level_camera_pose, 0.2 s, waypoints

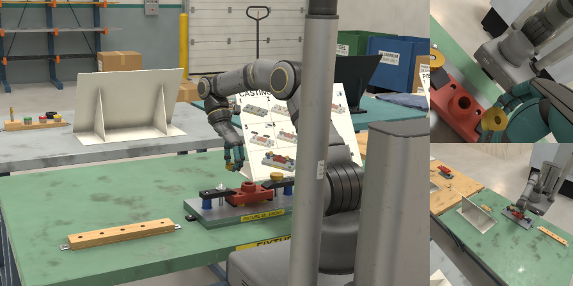R 55 452 1365, 0 100 1, 45 1 -89, 28, tips 13 19 104, 20 60 105, 5 60 105. Base. Camera 578, 1 28 96, 100 -2 0
R514613591500600501545501411028t500500500i500500500m500500500 B500500500

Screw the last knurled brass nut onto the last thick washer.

R507614583500600500576500435013t502519495i499490498m500490497
